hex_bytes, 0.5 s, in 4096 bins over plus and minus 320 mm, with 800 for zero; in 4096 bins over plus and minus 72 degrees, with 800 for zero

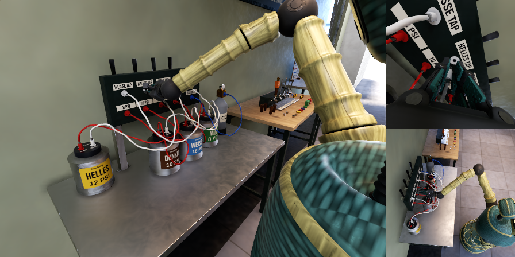R -213 201 946, -55 21 81, 43 -76 48, 14. Base. Camera 638, 0 39 92, 100 0 0

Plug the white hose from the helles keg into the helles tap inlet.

8038008188047FD7FEEF2800800800
